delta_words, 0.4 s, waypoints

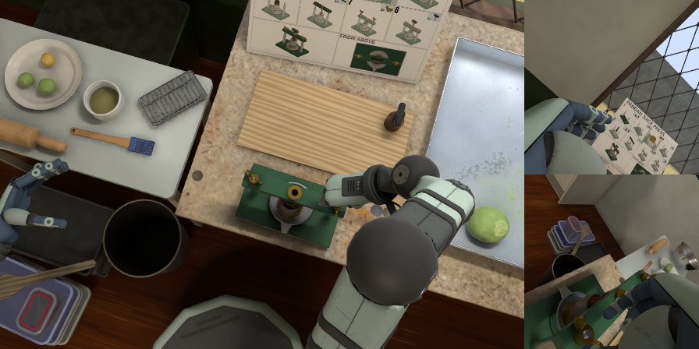R 146 899 148, 5 100 -2, -100 6 7, 18, tips 13 18 104, 13 61 105, 5 36 62, -8 34 56. L -315 744 138, 98 -5 19, 19 -12 -97, 81, tips 13 10 103, 18 -89 104, 3 -89 105, -11 -90 102. Base. Camera 1093, 0 98 22, 100 0 0

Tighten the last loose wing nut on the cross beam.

R left 1 tipnear 1 ccw 46 tipleft 1 open 1t500500500i500500500m500500499r500500499 L right 0 tipaway 0 B500500500
